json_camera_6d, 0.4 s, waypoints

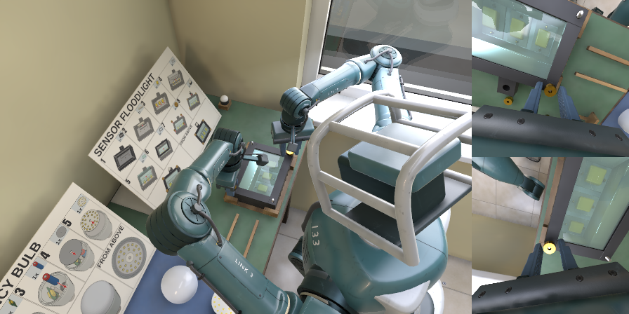R 161 -18 1071, 5 57 82, -99 12 -2, 30. L -10 83 1011, 5 57 82, -25 80 -54, 31. Base. Camera 1721, -5 -57 -82
{"right": {"position": [0.161, -0.018, 1.071], "rotation": [0.113, 0.812, -0.573, -0.992, 0.123, -0.020], "gripper": 0.030}, "left": {"position": [-0.010, 0.083, 1.011], "rotation": [0.967, 0.176, -0.184, -0.250, 0.803, -0.541], "gripper": 0.031}, "base": [0.000, 0.000, 0.000]}

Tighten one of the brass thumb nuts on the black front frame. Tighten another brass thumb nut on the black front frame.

{"right": {"position": [0.161, -0.018, 1.071], "rotation": [0.723, 0.543, -0.426, -0.688, 0.616, -0.384], "gripper": 0.016}, "left": {"position": [-0.010, 0.084, 1.011], "rotation": [0.901, -0.381, 0.208, 0.431, 0.729, -0.532], "gripper": 0.016}, "base": [0.000, 0.000, 0.000]}
